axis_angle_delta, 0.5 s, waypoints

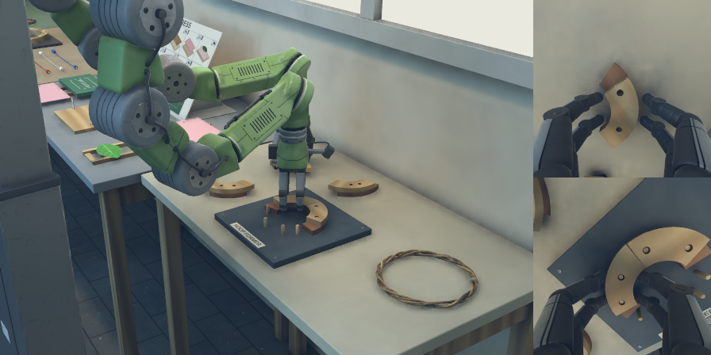R 452 -131 36, 0 0 -100, -66 -75 0, 37, tips 19 -27 147, 18 26 146, -18 26 146, -18 -26 146. L 612 70 23, 1 0 -100, 96 28 1, 55, tips 18 36 147, 18 -35 147, -18 -35 147, -18 35 147. Base. Camera -390 -1194 721, 53 73 -42, 81 -59 -2

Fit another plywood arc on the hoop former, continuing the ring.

right position: 0.0 0.0 -0.1; rotation: 0.22 0.20 -0.96 0.2; gripper: 12.6; thumb: 0.0 -4.7 0.1; index: 0.0 4.8 0.0; middle: 0.0 4.8 0.0; ring: 0.0 -4.7 0.0
left position: 0.0 0.0 0.0; rotation: 0.22 0.76 -0.61 0.8; gripper: 5.5; thumb: 0.0 0.1 -0.1; index: 0.0 -0.1 0.0; middle: 0.0 -0.1 0.0; ring: 0.0 0.0 0.0
base: 0.0 0.0 0.0
